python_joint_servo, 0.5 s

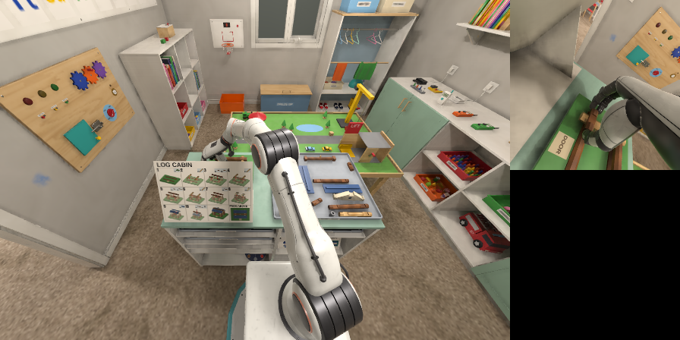R joints -21 50 70 27 62 -109, 672 377 59, 0 -1 -100, 3 100 -1, 53, tips 21 29 177, 34 103 178, 9 103 178, -14 60 80, -31 59 72. Torso joints 509. Base. Head 0 48. Camera 21 158 773, 67 0 -74, 0 -100 0
arm.servo_j([-0.371, 0.879, 1.216, 0.472, 1.075, -1.899])
arm.gripper.move(0.053)
arm.move_thumb(0.021, 0.029, 0.177)
arm.move_index(0.034, 0.103, 0.178)
arm.move_middle(0.009, 0.103, 0.178)
arm.move_ring(-0.014, 0.060, 0.080)
arm.move_little(-0.031, 0.059, 0.072)
torso.move(0.509)
base.move(0.000, 0.000, 0.000)
head.move(0.001, 0.837)

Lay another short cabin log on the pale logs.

arm.gripper.move(0.064)
arm.move_thumb(0.021, 0.023, 0.177)
arm.move_index(0.034, 0.109, 0.178)
arm.move_middle(0.009, 0.109, 0.178)
arm.move_ring(-0.014, 0.058, 0.085)
arm.move_little(-0.031, 0.057, 0.077)
head.move(-0.001, 0.836)
